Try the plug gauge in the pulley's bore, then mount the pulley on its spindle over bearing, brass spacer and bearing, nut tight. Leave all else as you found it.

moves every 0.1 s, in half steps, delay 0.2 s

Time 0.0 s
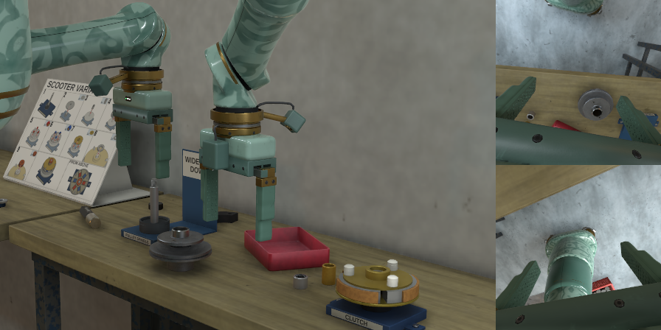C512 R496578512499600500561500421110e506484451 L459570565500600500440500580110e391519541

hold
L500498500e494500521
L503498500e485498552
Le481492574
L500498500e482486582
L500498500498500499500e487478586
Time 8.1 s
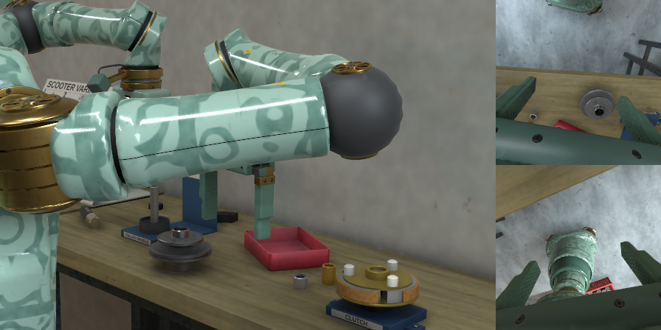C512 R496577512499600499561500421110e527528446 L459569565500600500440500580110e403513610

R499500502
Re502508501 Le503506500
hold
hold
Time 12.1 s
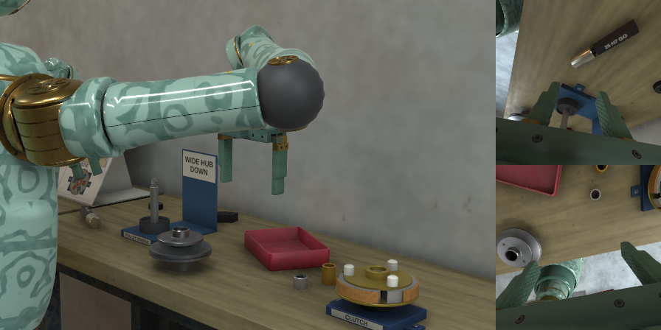C512 R502578575499600500571500430110e513530504 L415598673533591475556503583050e326552677

L476546560483558482500
L479542557484552485500
L484532541487538490500
L489520524492524494500
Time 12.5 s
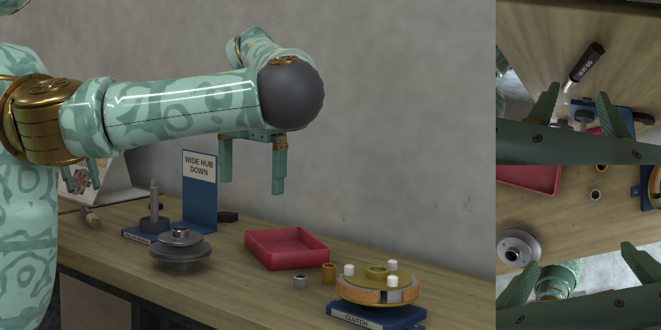C512 R502578575499600500571500430110e513530504 L410608687529581450585502553050e332558677

L494508511497512498500
hold
hold
hold
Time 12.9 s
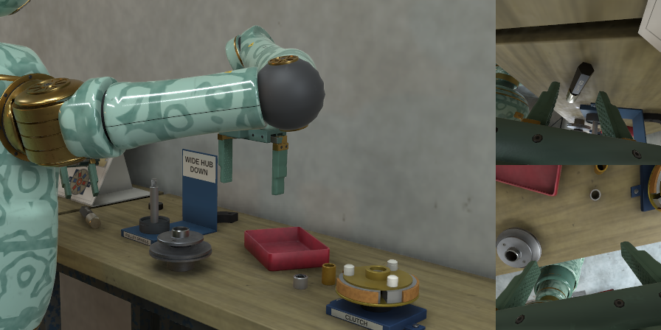C512 R502578575499600499571500430110e513530504 L408611690526578443590501543050e337560678

hold
L504506495500502500500
L507514490500504500500
L512524481500506500500
L514530475501506498500
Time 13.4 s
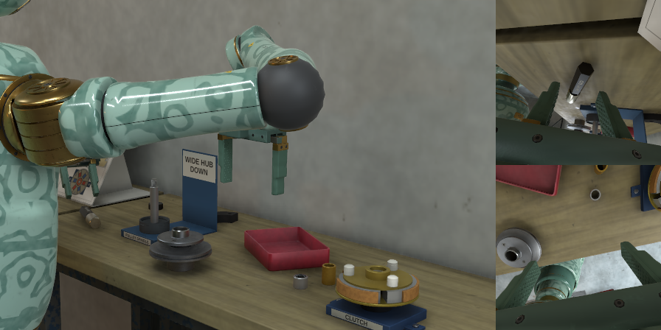C512 R502578575499600499571500430110e513530504 L409612690525578443591501542050e338561678

L514532475
L510528477
L507518485
L502510491
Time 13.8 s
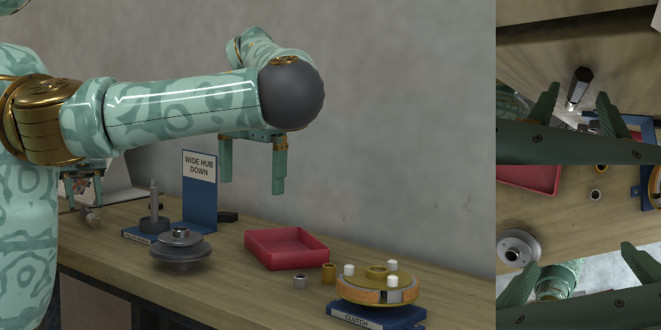C512 R502578575499600499571500430110e513530504 L412617686524579443592500539050e339564678

L501504496
hold
hold
hold
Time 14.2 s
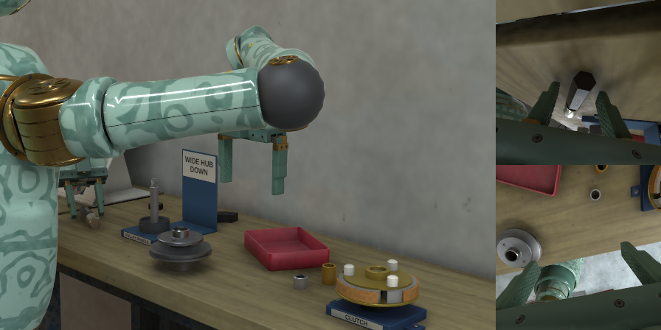C512 R502578575499600499571500430110e513530504 L413620683524579443592500539050e339565677

L498498499500500500460
L498498499500500500460
L500500500500500500460
L500500500500500500476
hold
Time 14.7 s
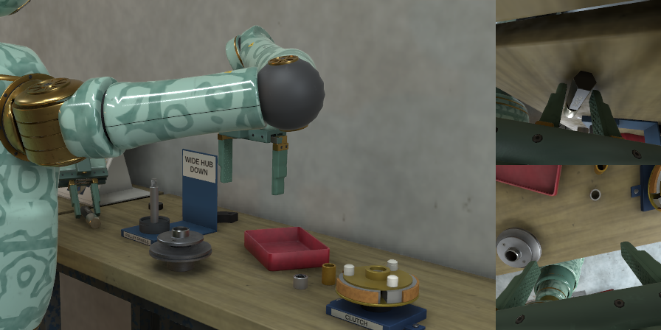C512 R502578575499600499571500430110e513530504 L413620683524579443592500539024e339565677

hold
L503488502503508502500
L512468504508520503500
L526434505513536503500
L539400505522554504500
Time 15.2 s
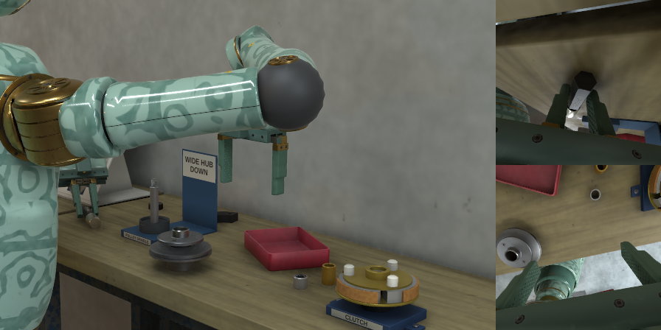C512 R502578575499600499571500430110e513530504 L413620683522579443593501537024e340565677

L552382497529564502500
L561384484531568499500
L566400463534568496500
L575420439535564491500
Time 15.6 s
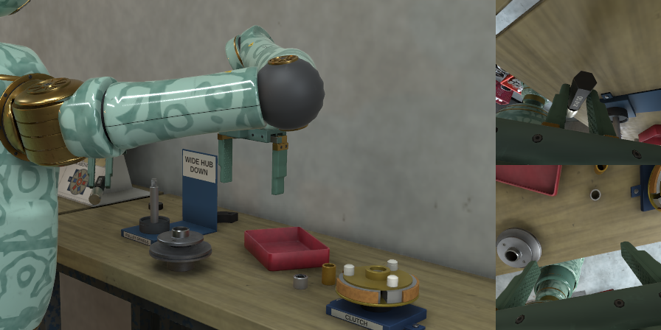C512 R502578576499600499571500430110e513530504 L421601684500588452600500501024e355555681

L583444418534562486500
L588464399532562482500
L587474387531560476500
L581478381529556472500
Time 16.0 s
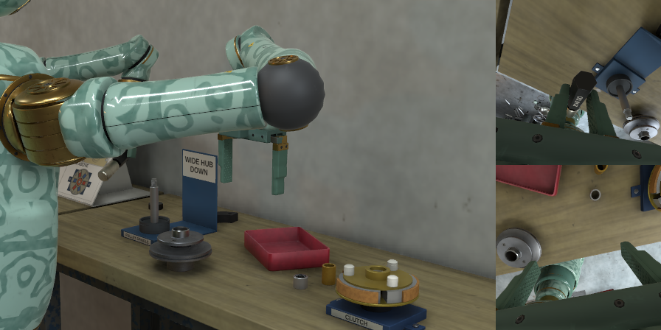C512 R502578575499600499571500430110e513530504 L437584673488597480588501453024e373545679

L573480379526554467500
L564482380522554464500
L557484383520552460500
L551486385517550458500e550560458
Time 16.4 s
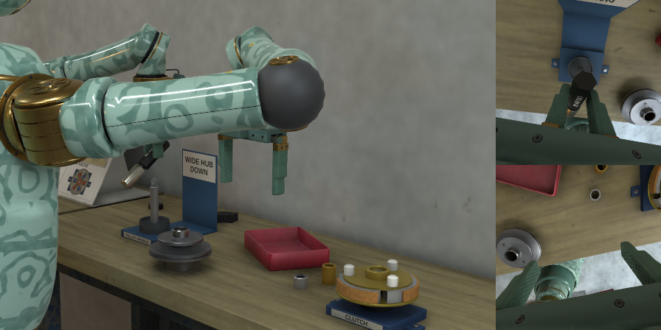C512 R502578575499600499571500430110e513530504 L457579645509599507556501417024e392548670

L545488389514548455500e542580452
L539490394509546452500e530594448
L532494399506544449500e515614441
L526500407503542447500e497630435
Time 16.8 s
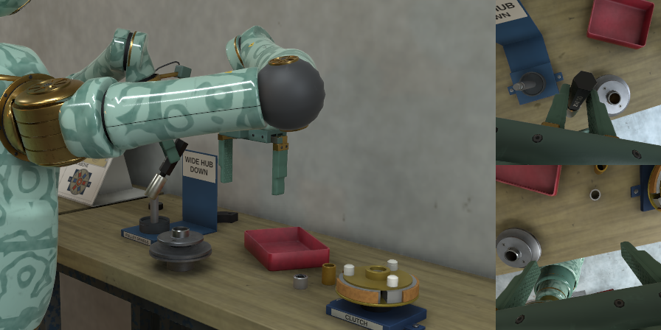C512 R502578575499600499571500430110e513530504 L468576620543590510521501402024e402563660

L515510431499536452500
L499524462496528459500
L491526485496518472500
L494516498
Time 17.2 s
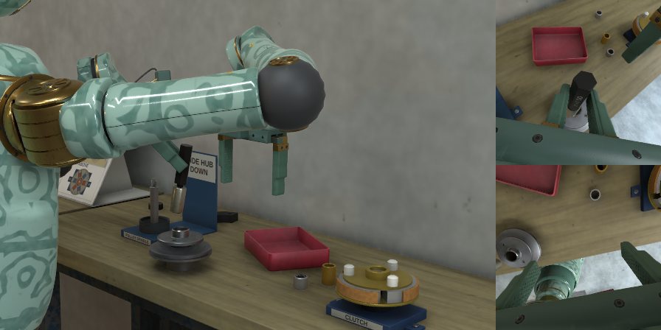C512 R502578575499600499571500430110e513530504 L473577603571571496494500400024e400583650

hold
hold
L497500500
L494502501
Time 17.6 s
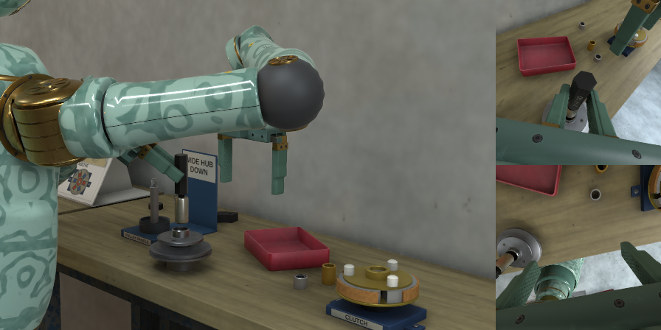C512 R502578575499600500571500430110e513530504 L472580601578561489486500401024e392592649

L496506499
L498508499498500499500
L498510499
L498510499
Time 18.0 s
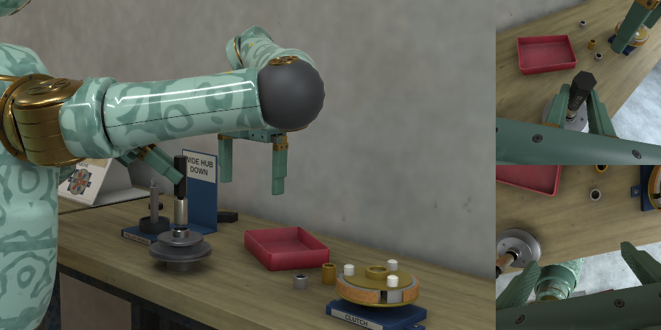C512 R502578575499600499571500430110e513530504 L472581601578561489486500401024e391593649

L498508499
L497506500
L498504499
L498502499
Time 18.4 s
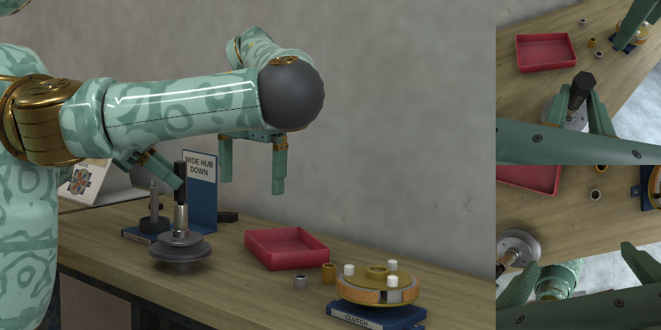C512 R502578575499600499571500430110e513530504 L472583601578561489486500401024e390594648

hold
hold
hold
hold
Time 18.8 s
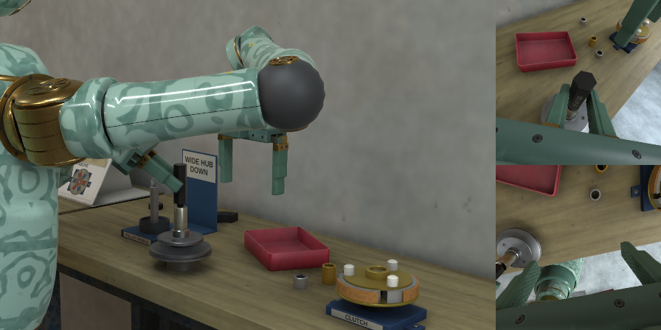C512 R502578575499600499571500430110e513530504 L472584601578561489486500401024e389595648

hold
L498496499
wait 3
L498502499
L498508499
L498516499
L498522499e483516492
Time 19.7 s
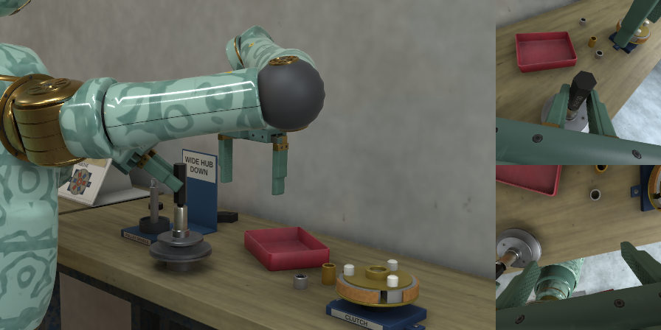C512 R502578575499600499571500430110e513530504 L472585601578561489486500401024e389595648

L498526499e482518491
L498528499e481516495
L498526499e482512497
L498522499e484510498
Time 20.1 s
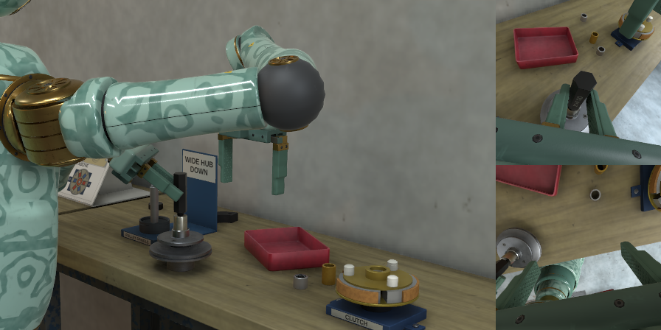C512 R502578575499600499571500430110e513530504 L472590601579561489486500401024e385599647

L498516499e488508499
L498510499e494506498
Le496502499
hold
